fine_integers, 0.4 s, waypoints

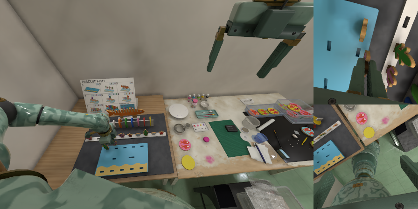R 399 -106 593, 0 0 -100, 0 -100 0, 110. L 314 362 94, 0 0 -100, 94 34 0, 6. Base. Camera 106 21 720, 67 18 -72, 26 -96 0
39879,-10591,59331,-31416,-14,52,11000,31373,36208,9443,18016,25724,-12,616,0,0,0

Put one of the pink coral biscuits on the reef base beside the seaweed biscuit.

39803,-10529,59370,-31415,-13,40,11000,30046,35178,8467,18001,25730,-56,672,-3,-9,0
